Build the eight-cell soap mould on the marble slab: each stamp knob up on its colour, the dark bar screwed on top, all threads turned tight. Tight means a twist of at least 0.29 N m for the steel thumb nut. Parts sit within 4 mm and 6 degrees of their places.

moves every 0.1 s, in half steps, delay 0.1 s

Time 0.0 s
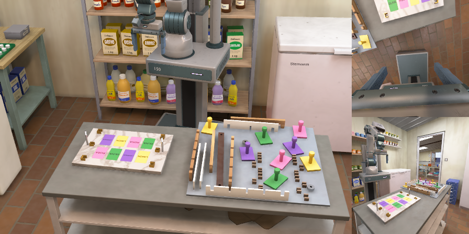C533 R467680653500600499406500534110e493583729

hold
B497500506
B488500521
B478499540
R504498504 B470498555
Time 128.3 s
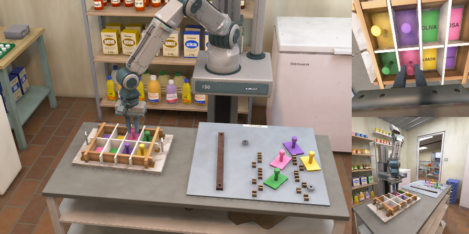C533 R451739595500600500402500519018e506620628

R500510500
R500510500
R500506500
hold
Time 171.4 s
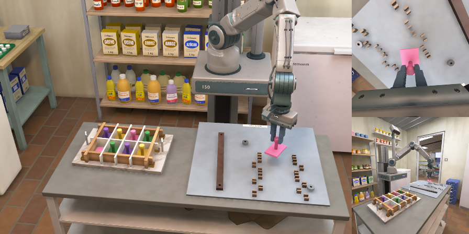C533 R582727560501600499422501562018e589617632

R384464512500492500500
R374470514500492500500e442472499
R366476515500490500500e442478495
R366482515500488502500
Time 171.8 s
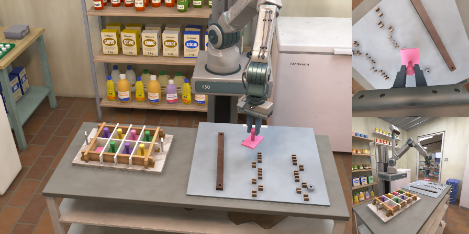C533 R559720563501600499419501558018e577610632

R364486515500488502500
R366490517500488500500
R364492517500486500500
R364494515500486500500
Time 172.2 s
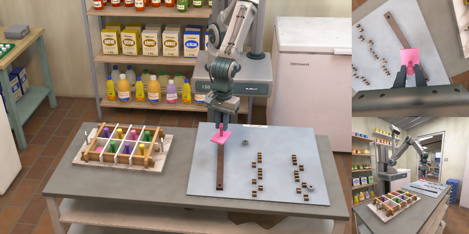C533 R531717566500600499414501551018e563607630

R364496515500486500500
R364498515500486500500e432514481
R366500517500484502500
R366500515500486502500
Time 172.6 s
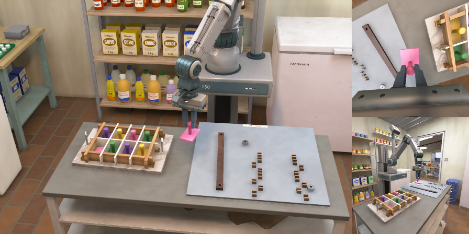C533 R502716569501600499409501542018e547608627

R364502515500486500500
R362504515500486500500
R364506517500486500500
R366506515500488502500
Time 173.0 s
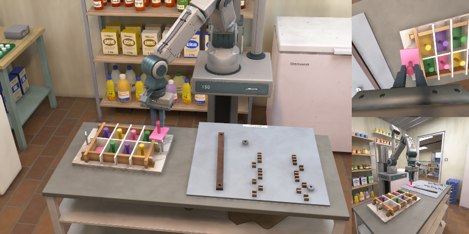C533 R474716572500600500405500532018e530614623

R366510515498490502500e416550490
R366514515498490500500e412558492
R366518515500492500500
R372522514500492500500
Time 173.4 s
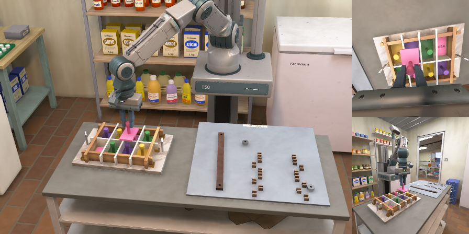C533 R446718575500600500403500524018e512624621

R392530512
R414534512498496502500
R444536507
R470532503
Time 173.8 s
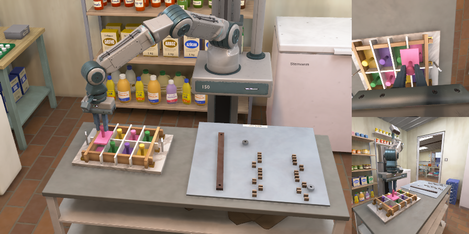C533 R423724578500600500402500520018e494639622

R488518500
hold
hold
hold
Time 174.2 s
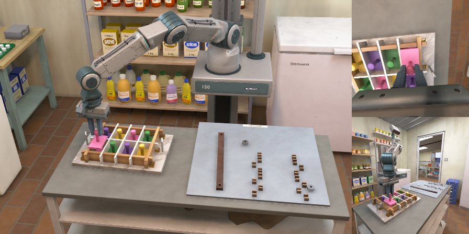C533 R419729578499600499402500519018e491643623

R502500500
R502502500
R502506498
R502508498
R500508500
R500508502
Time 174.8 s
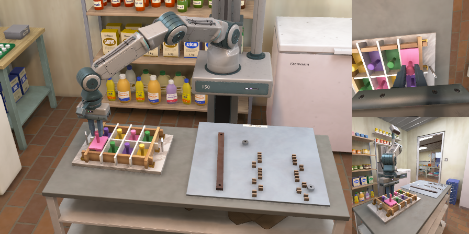C533 R419730578499600499402500519018e491644622

R500510500
R500510500
R500510500
R500510500
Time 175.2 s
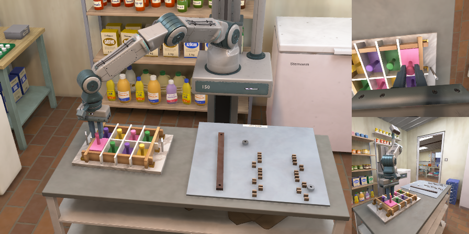C533 R419732578500600499402500519018e490645622

R500510500
R500510500
R500510500
R500512500
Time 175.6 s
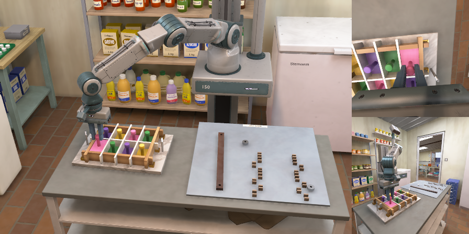C533 R419734578499600499402500519018e490646622

R500512500
R500510500
R500510500
R500510500
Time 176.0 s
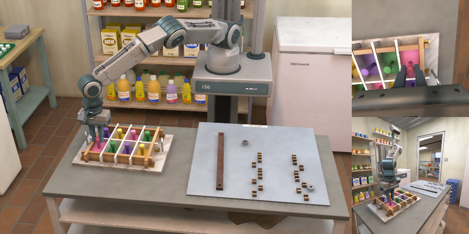C533 R419737578500600499402500519018e490647622

R500510500
R500510500
R500510500
R500510502
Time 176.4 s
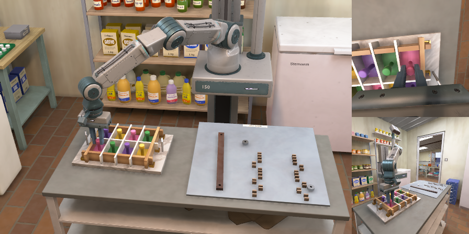C533 R419739578499600499402500519018e489648621

R500510502
hold
R502504500
hold
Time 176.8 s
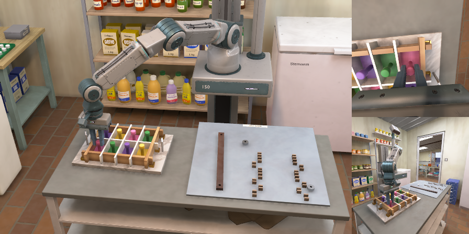C533 R419740578499600499402500519018e489649621

hold
R500500500
hold
hold
hold
R500500500500500500511
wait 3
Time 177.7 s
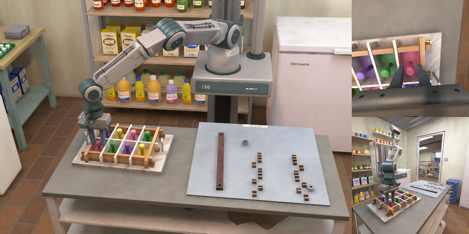C533 R419740578500600499402500519029e489649621

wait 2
R500484500
R504466500
R514458498500498500500
R530462497
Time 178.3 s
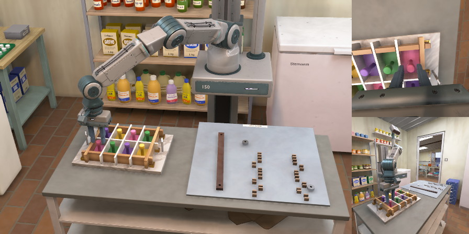C533 R420736578500600499402500519029e490647622

R560470493
R590474490
R616482486500498500500
R628488486500498500510
